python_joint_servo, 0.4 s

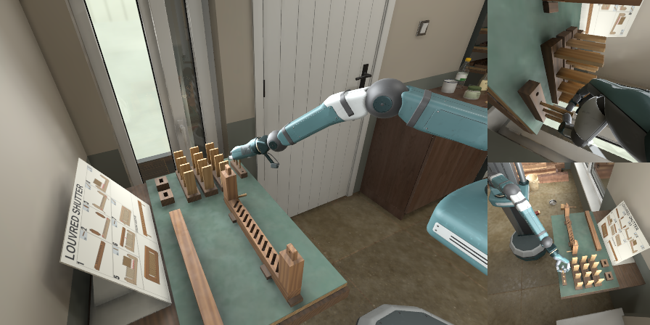R joints -33 69 60 -12 -67, 766 429 99, 81 -13 -57, 16 99 0, 0, tips 18 35 106, 19 54 108, 6 44 68. Torso joints 653. Base. Camera -108 751 649, 79 -31 -53, -40 -92 -5
arm.servo_j([-0.576, 1.203, 1.046, -0.211, -1.177])
arm.gripper.move(0.000)
arm.move_thumb(0.018, 0.035, 0.106)
arm.move_index(0.019, 0.054, 0.108)
arm.move_middle(0.006, 0.044, 0.068)
torso.move(0.653)
base.move(0.000, 0.000, 0.000)

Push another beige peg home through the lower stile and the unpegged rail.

arm.servo_j([-0.585, 1.106, 1.161, -0.200, -1.078])
arm.move_thumb(0.018, 0.040, 0.104)
arm.move_index(0.020, 0.050, 0.106)
arm.move_middle(0.006, 0.044, 0.064)
